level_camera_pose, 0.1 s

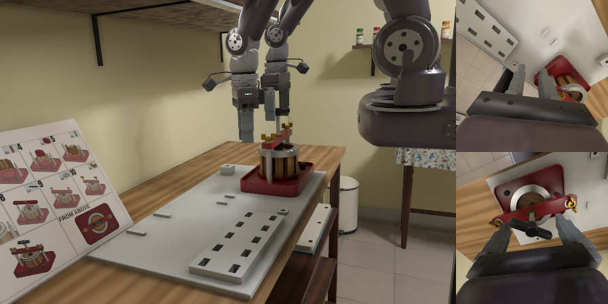R 141 148 1047, 1 100 0, -52 0 -86, 92. L 36 172 855, 0 100 1, -13 -1 99, 30. Base. Camera 1222, -1 24 97, 100 5 0
R535537512501600500448500414092 L509543464500600501487499599030 B500500500

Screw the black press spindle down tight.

R535537512501600500493500400092
